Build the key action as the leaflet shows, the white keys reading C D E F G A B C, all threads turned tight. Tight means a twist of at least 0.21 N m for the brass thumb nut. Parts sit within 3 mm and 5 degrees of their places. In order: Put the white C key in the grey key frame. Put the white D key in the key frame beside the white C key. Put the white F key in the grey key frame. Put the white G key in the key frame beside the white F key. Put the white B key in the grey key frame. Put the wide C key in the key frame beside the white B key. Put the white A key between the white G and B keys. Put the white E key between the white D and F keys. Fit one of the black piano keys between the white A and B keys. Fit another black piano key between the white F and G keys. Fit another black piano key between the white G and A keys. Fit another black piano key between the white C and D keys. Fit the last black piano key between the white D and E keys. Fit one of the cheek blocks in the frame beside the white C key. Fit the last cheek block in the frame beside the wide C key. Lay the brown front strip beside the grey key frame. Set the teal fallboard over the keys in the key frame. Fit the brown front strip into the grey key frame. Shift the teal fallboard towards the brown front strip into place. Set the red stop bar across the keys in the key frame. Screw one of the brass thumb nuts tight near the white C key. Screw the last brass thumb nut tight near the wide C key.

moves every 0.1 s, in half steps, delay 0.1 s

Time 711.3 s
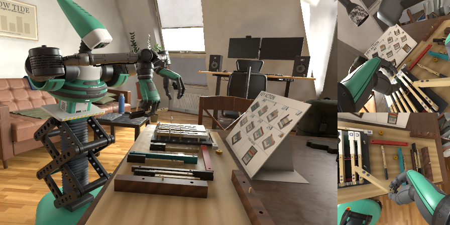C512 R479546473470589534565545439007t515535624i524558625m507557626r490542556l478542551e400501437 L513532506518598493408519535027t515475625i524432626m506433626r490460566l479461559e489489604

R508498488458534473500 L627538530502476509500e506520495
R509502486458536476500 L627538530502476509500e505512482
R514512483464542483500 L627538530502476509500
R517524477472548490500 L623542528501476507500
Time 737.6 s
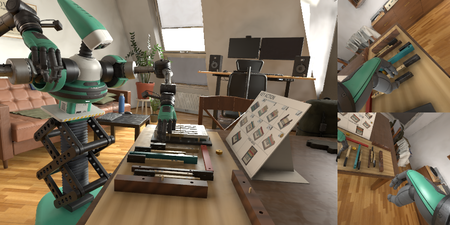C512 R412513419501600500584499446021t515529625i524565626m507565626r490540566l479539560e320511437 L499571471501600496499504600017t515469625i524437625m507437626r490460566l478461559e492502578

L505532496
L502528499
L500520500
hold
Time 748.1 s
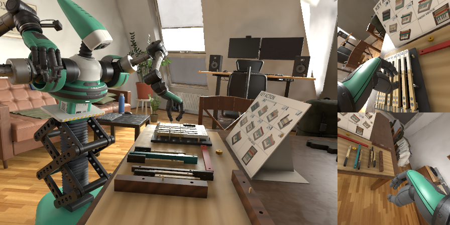C512 R412513419501600500584500446021t515529625i524565626m507565626r490540566l479539560e321511437 L511558505504600505404505471017t515469624i524437625m507437625r490460566l478461560e483478573

L463500439497576500500
L464498441497576500500e503498516
L463500439497576500500e503500513
L463498439497576500500e505504512
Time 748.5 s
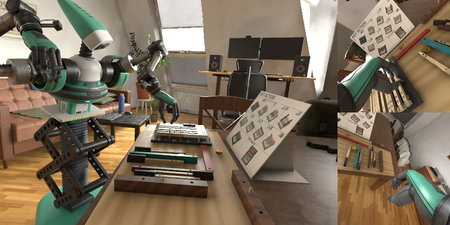C512 R412513419501600500584499446021t515529625i524565626m507565626r490540566l479539560e321512437 L503558492507600502403506524017t515469624i524437625m507437625r490460566l478461560e483477575

L463500439497576503500e510512515
L464500438497576503500e511516509
L466500440497576503500e508518501
L464500438497576503500e509522495
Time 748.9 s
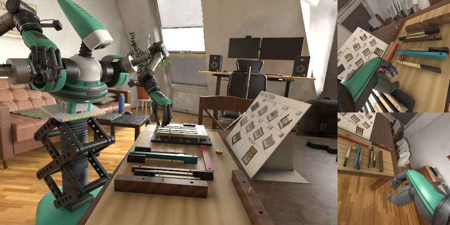C512 R412513419501600500584499446021t515529625i524565626m507565626r490540566l479539560e321511437 L496558479506600497429506570017t515469624i524437625m507437625r490460566l478461560e485479577

L464500438497576503500e509526489
L467498438497576503500
L468504443497572503500
L475524450497560503500
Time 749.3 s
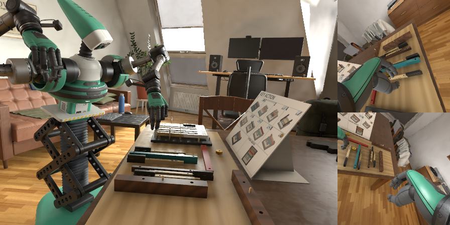C512 R412513419501600500584499446021t515529625i524565626m507565626r490540566l479539560e320511437 L489558467503600495474506596017t515469624i524437625m507437625r490460566l478461560e486483574

L483552462497542503500
L490564477497526503500
L495554491e504536486
L499532498
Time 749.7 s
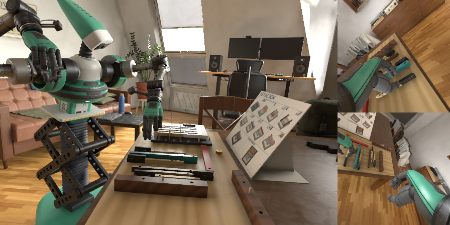C512 R412513419501600500584500446021t515529625i524565626m507565626r490540566l479539560e320511437 L485568460501600493501507600017t515469624i524437625m507437625r490460566l478461560e488497569

L498514501
L500502500
hold
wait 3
L501500502
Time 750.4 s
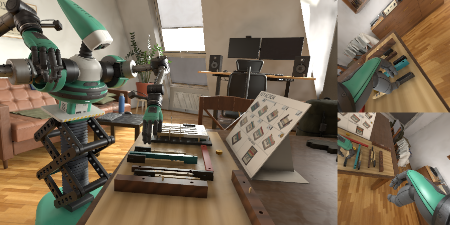C512 R412513419501600500584499446021t515529625i524565626m507565626r490540566l479539560e321512437 L485571460501600492501508600017t515469624i524437625m507437625r490460566l478461560e488499568

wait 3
L499508498501502502500
L499518498
L499524498503500500500
L500524500
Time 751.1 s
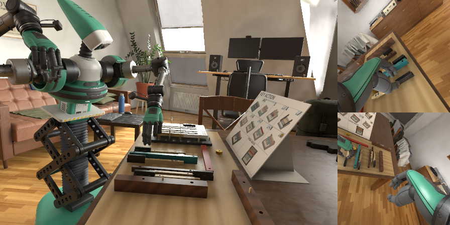C512 R412513419501600500584499446021t515529625i524565626m507565626r490540566l479539560e321512437 L485572460500600493501507600017t515469624i524437625m507437625r490460566l478461560e489500567

L499522498500500500500
L500520500
L500512500
hold
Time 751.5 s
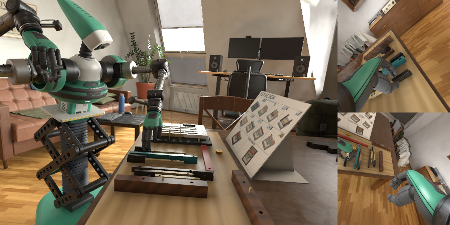C512 R412513419501600500584499446021t515529625i524565626m507565626r490540566l479539560e321512437 L485577460500600494501506600017t515469624i524437625m507437625r490460566l478461560e489503566

hold
hold
Lt500494500i500505500m500505500
hold
Lt500495500i500505500m500505500
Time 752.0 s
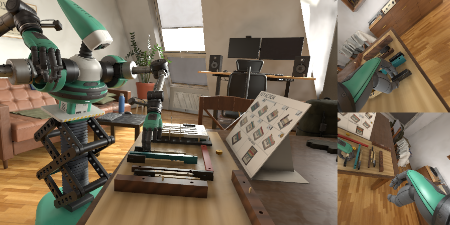C512 R412513419501600500584499446021t515529625i524565626m507565626r490540566l479539560e321512437 L485578460500600494501506600012t515466625i524439625m507440625r490460566l478461560e489503566

Lt500499500i500505500m500501500
Lt501493498i500503499m500503499r500500499
Lt502486495i499505498m499505497r500500497l501500498
Lt502481493i498507497m499508496
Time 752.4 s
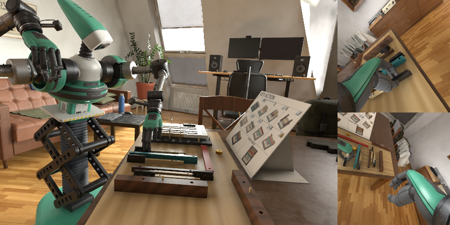C512 R412513419501600500584499446021t515529625i524565626m507565626r490540566l479539560e321512437 L485578460500600494501506600008t515465625i524442626m507442626r490460565l478461560e489503566

Lt502483494r500500497l501500497
L500488500i498509497m500509496r500500497
L500468500r500500497l501500498
L501436502r500500497l500500498e499468511
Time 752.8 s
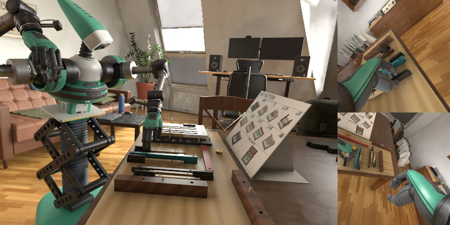C512 R412513419501600500584500446021t515529625i524565626m507565626r490540566l479539560e321512437 L485577460500600494501506600006t515463624i523442625m507442625r490460562l479461556e489503566

L501402502500498500500e496450514
L506392510502484499500t502483494i499508497r500499497l500500498e493432525
L517406525502462499500e487416527
L528438542502442499500r500499498l500499498e478410527
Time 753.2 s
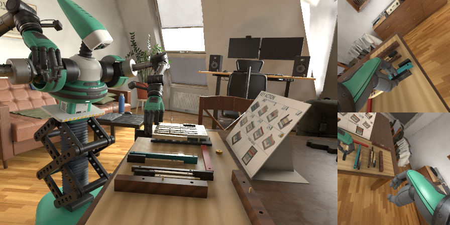C512 R412513419501600500584499446021t515529625i524565626m507565626r490540566l479539560e321511437 L486558461501600494494506600006t515463624i523442625m507442625r490459558l479460554e488494569

L535470549502428499500
L536492553502422499500
L536502553502420499500r499499499l500499499
L539500554503420497500e478464496
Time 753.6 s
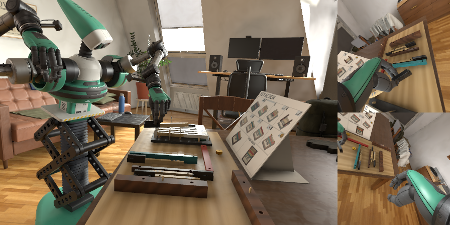C512 R412513419501600500584499446021t515529625i524565626m507565626r490540566l479539560e320511438 L493552471504600495448506585006t515463624i524442625m507442625r490459557l478459552e484478574

L539500554503420497500e478472484
L539500554503418497500e479478479
L538500552504418499500e482486473
L536502553504420499500e485494471
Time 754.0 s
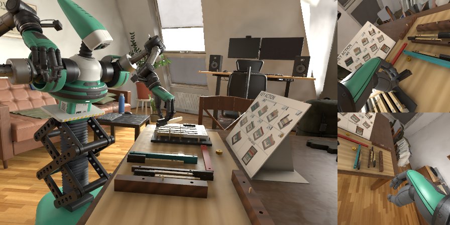C512 R412513419501600500584499446021t515529625i524565626m507565626r490540566l479539560e321511437 L501552482506600498411506545006t515463624i524442625m507442625r490458556l478459551e480472573

L538498552504420499500e497510476
L538500552504420499500e507524478
L538502552503420500500e508526479
L538502552503420500500e513534481
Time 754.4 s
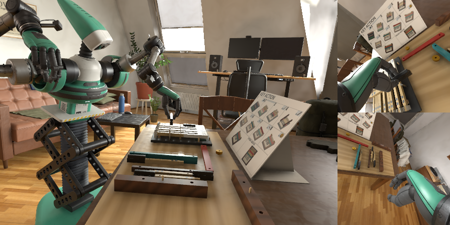C512 R412513419501600500584499446021t515529625i524565626m507565626r490540566l479539560e321512437 L508552492506600503401506491006t515463624i524442625m507442625r490458556l478459551e479473569

L536502553504418502500e512536484
L536502553503418503500
L538500552503420503500
L539502554503420503500
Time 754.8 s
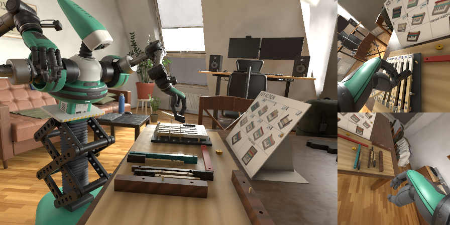C512 R412513419501600500584499446021t515529625i524565626m507565626r490540566l479539560e321512437 L515552503502600505420505440006t515463624i524442625m507442625r490458556l478459551e481479566

L539502554501420502500
L538500552501422502500e507530486
L536498551501424502500e505528488
L531510545501434502500
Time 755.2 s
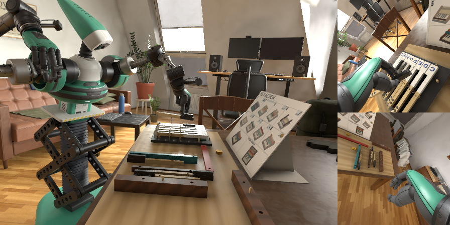C512 R412513419501600500584499446021t515529625i524565626m507565626r490540566l479539560e321512437 L523552514497600506464504407006t515463624i524442625m507442625r490458556l478459551e483485564

L524536537501446502500
L517548525500464500500
L509546513500482500500
L503530503
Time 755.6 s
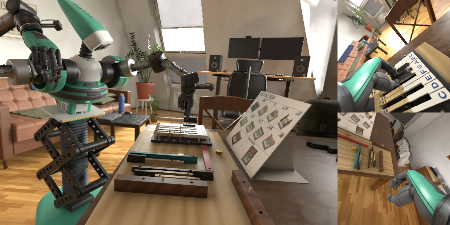C512 R412513419501600500584499446021t515529625i524565626m507565626r490540566l479539560e321512437 L527559521495600505497505400006t515463624i524442625m507442625r490458556l478459551e485493562

L499514498
hold
L498500501
hold
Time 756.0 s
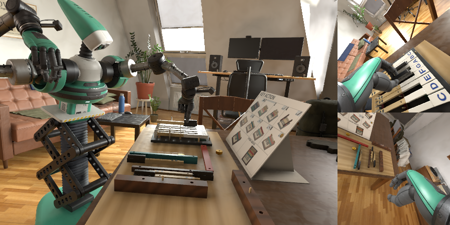C512 R412513419501600500584499446021t515529625i524565626m507565626r490540566l479539560e321512437 L528562521495600505497505400006t515463624i524442625m507442625r490458556l478459551e485496562

hold
hold
L500502500
L500506503500498500500
L500510503
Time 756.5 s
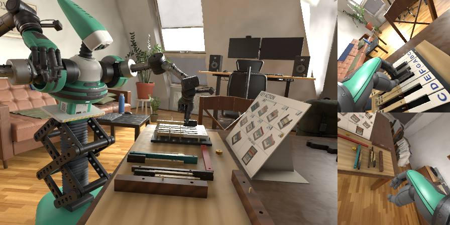C512 R412513419501600500584499446021t515529625i524565626m507565626r490540566l479539560e321512437 L528563521495600505497504400006t515463624i524442625m507442625r490458556l478459551e486496562

L498512504500496500500
L498512501
L498510501
L498510501
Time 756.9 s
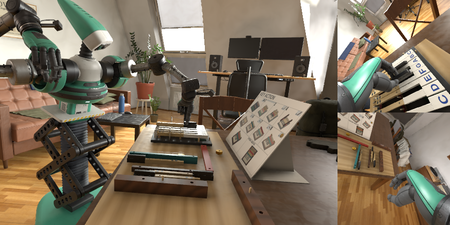C512 R412513419501600500584499446021t515529625i524565626m507565626r490540566l479539560e321512437 L527565522494600505499505400006t515463624i524442625m507442625r490458556l478459551e486497562

L498510501
L501508502500498500500
L500506500
L498506501
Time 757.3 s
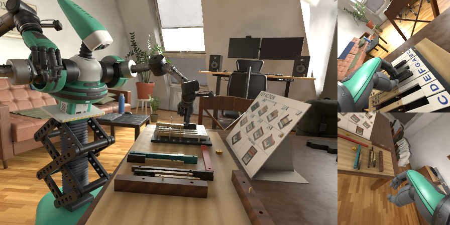C512 R412513419501600500584499446021t515529625i524565626m507565626r490540566l479539560e321512437 L528567522495600504500505400006t515463624i524442625m507442625r490458556l478459551e486498562

hold
L500502500500502500500
L499502498500504500500
L499502496500506500500
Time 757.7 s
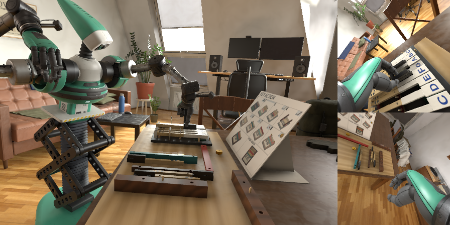C512 R412513419501600500584499446021t515529625i524565626m507565626r490540566l479539560e321512437 L527568522495600505500505400006t515463624i524442625m507442625r490458556l478459551e486498562

hold
L500502500500500500500
L500504503500496500500
L500506503
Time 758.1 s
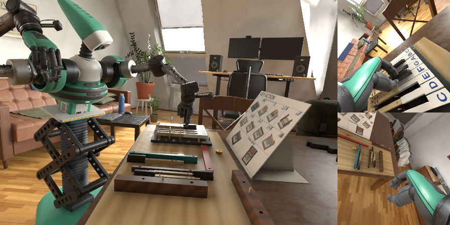C512 R412513419501600500584499446021t515529625i524565626m507565626r490540566l479539560e321512437 L527568521495600505498505400006t515463624i524442625m507442625r490458556l478459551e486499561

L500508503
L500508500
L500508500
hold
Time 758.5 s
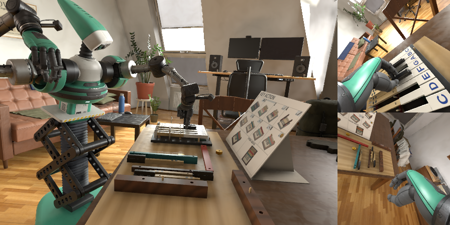C512 R412513419501600500584499446021t515529625i524565626m507565626r490540566l479539560e321512437 L527570521495600505499505400006t515463624i524442625m507442625r490458556l478459551e486500561

hold
hold
Lt502487496i499506498m499507497r500499500
Lt501496499i500502499m500502499
Lt500501500i500499500m500499500r500501500
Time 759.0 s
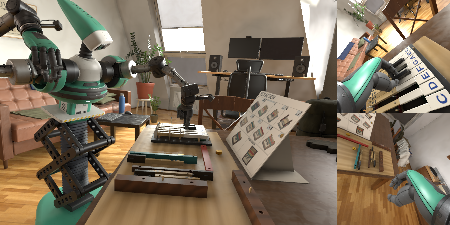C512 R412513419501600500584499446021t515529625i524565626m507565626r490540566l479539560e321512437 L527571521495600505499505400007t515464624i524442625m507442625r490458556l478459551e486500561

Lt500501500i500499500m500499500r500501500
Lt500501500i500498500m500498500
Lt500502500i500498500m500498500
Lt500506500i500495500m500495500r500500501l500501501
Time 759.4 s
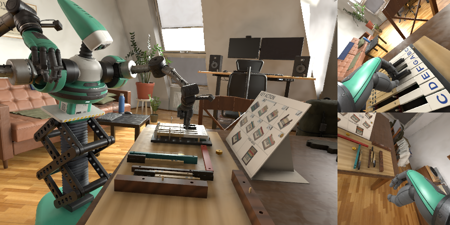C512 R412513419501600500584499446021t515529625i524565626m507565626r490540566l479539560e321512437 L527571521495600505499505400011t515466625i524440625m507440626r490458556l478459551e486500561

Lt500511500i500490500m500490500r500502503l500501504
Lt500511500i500489500m499489500r500501506l500501503
Ll501501505
Lr500500503l501501504
